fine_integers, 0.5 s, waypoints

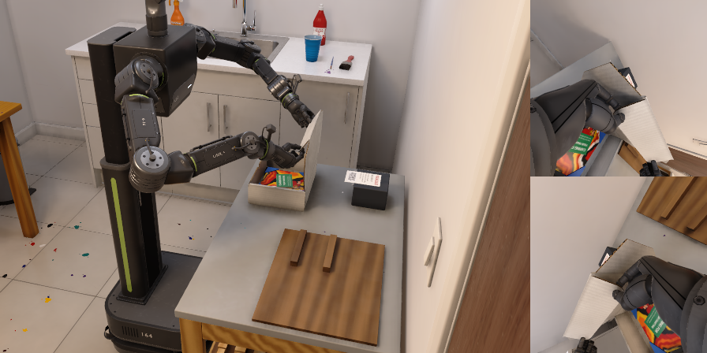R 538 -101 1034, 40 92 0, 67 -29 -68, 0, tips 11 37 100, 14 44 103, 5 38 53, -9 36 47, -18 35 43. L 539 100 1034, 38 -92 0, -67 -28 69, 0, tips 11 -37 100, 14 -45 103, 5 -38 53, -9 -36 47, -18 -35 43. Base. Camera 735 -1486 1763, -19 84 -51, 97 23 2
53789,-10124,103378,-16234,-3357,-9504,0,1062,3657,10044,1414,4436,10319,540,3802,5284,-864,3578,4709,-1822,3527,4261,53932,10041,103423,16122,-3449,9359,0,1115,-3686,10034,1414,-4467,10323,529,-3775,5266,-870,-3615,4697,-1835,-3543,4260,0,0,0

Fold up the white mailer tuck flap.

52006,-9972,105502,-16047,-1120,-5697,0,1215,3946,9953,1527,4042,10224,535,3753,5300,-895,3523,4679,-1789,3525,4254,52240,10042,105561,15955,-1150,5537,0,1232,-3980,9938,1507,-4073,10225,524,-3724,5322,-900,-3557,4675,-1800,-3544,4250,-1,20,0
